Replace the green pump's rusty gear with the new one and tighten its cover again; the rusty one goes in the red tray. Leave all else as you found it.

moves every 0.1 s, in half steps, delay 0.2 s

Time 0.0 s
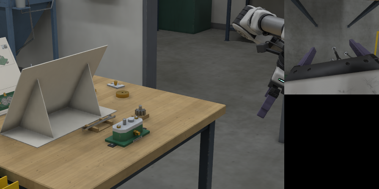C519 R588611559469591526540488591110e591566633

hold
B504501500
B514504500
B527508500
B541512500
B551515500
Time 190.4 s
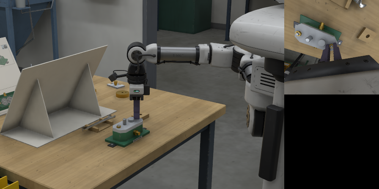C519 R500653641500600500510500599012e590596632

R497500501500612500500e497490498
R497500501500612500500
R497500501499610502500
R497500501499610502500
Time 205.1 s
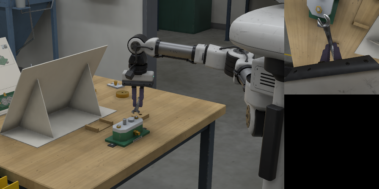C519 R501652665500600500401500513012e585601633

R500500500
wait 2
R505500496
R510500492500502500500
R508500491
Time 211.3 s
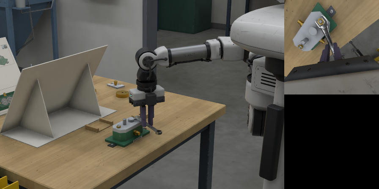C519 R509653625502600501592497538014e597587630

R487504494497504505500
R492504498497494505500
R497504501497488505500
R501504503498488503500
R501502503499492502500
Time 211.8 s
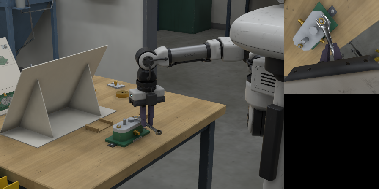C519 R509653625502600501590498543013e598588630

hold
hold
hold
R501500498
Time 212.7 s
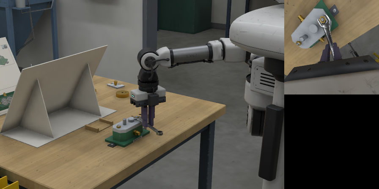C519 R510654625500600500588500548012e600589630

R511498490
hold
hold
hold
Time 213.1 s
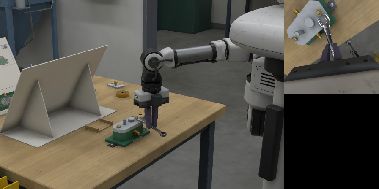C519 R513653622500600500588500548012e602588629

R501472498500494500500
R499450497500484500500
R495454492502454501500
R493478489500424500500e491518506
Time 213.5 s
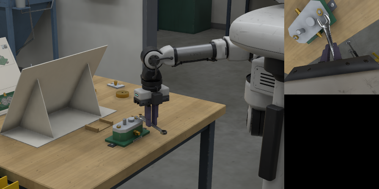C519 R513650622501600500586500551012e602587629

R491494488500410500500
R493500489500410500500
R491510492500412500500
R488518500500422500500
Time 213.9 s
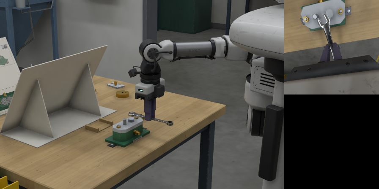C519 R511646620500600500549500587012e601589629

R489526510500452500500
R492528514
R494524513
R495518509
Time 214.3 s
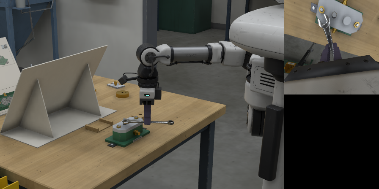C519 R509650620501600500505500600012e599594631

R497510505
hold
R500500500
hold
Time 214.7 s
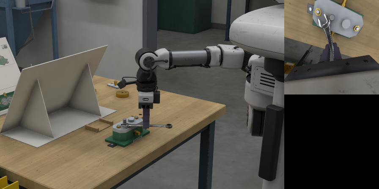C519 R508653622500600500505500600012e598596631

hold
R498500496
R495500492500498500500
R494500494
R494500499
R492500502
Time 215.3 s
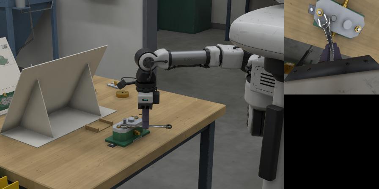C519 R508653621500600500505500600012e597596632

R489498503
hold
hold
hold
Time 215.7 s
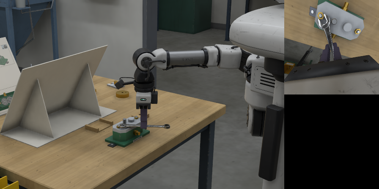C519 R506653621501600500505500600012e596596632

R494502499
R489502496
R489502496
R490500497500502500500
R494500494499506502500
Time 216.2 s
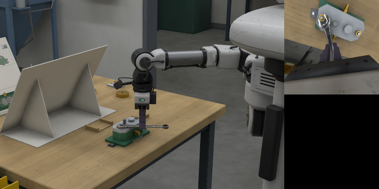C519 R505653621500600500505500600012e594596632

R498500492500512500500
R497500486500520500500
R496498484500526500500
R494500480499532502500
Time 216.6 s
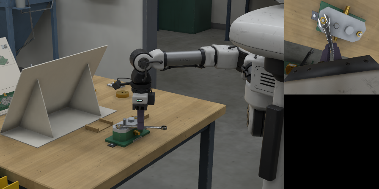C519 R504654620500600500509500600012e593596632

R493500477499538502500
R489500475499542502500
R489500475500542500500
R487500476500542500500
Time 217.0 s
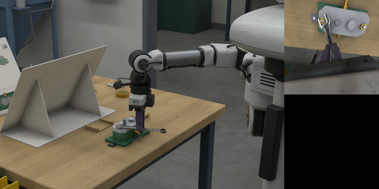C519 R503653616501600500530500595012e592594632

R484500476499542502500
R484500476499544502500
R481500477499544502500e478496498
R480500479499544502500
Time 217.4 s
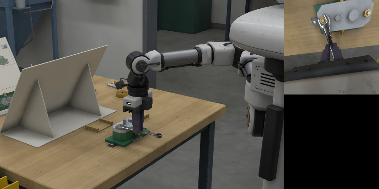C519 R501653612501600500555499584012e589592631

R477500479499544502500
R476500481499544502500
R475500483499546502500
R474500484499546502500
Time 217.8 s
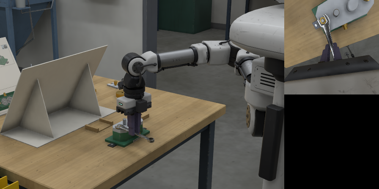C519 R498653608500600500576499565012e585590631

R473500486499546502500
R472500488500546500500
R471500490499546502500
R467500492499548502500
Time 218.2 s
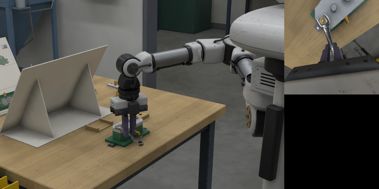C519 R494653605500600500591500541012e580588630

R468500495499548502500
R467500496499548502500
R468500499499548502500
R467500501498548503500
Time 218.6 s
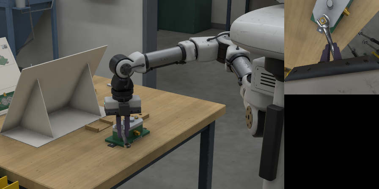C519 R489653603501600501599499514012e574586628

R466500503498550503500
R466500505498550503500e477504495
R467500508499550502500
R466500510499550502500
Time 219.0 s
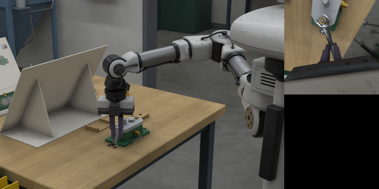C519 R484653603501600500599499486013e569584627

R467500513500552504500
R467500515500552504500
R468500518500552504500
R469500521501552503500
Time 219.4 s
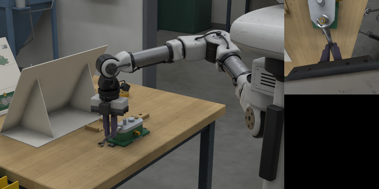C519 R479653604502600500591498459013e564584626

R469500524501552503500
R470500526501554505500
R472500527501554505500
R474500528502550504500
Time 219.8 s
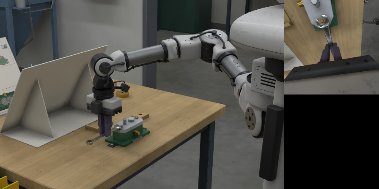C519 R475653606502600499577498436013e561584624

R478500529502546504500
R482498526502538504500
R484498523502532504500
hold
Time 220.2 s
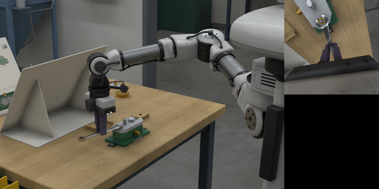C519 R471654609502600499558498419013e558583623

R489500519
R490500517504516505500
hold
hold
R493500512504506505500
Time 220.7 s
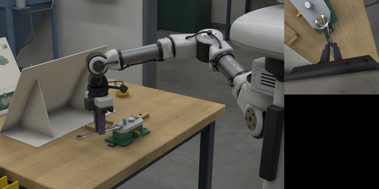C519 R471653610502600498552497415013e558583623

R496500507504498505500
R501500503504490505500
R503500499502488504500
R505500499502492501500
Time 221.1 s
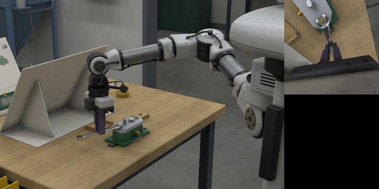C519 R471653610501600499556499417013e558583623

hold
R502500501
hold
hold
R501498498
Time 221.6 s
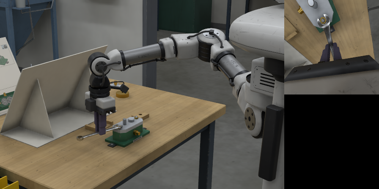C519 R471654609500600500560500420012e559583624

R498498496
R494498491
R491500488
R489500484
R489498484
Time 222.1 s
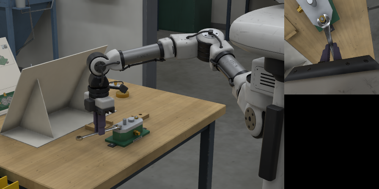C519 R470653608500600500560500420012e559583623

R493498489
hold
hold
hold
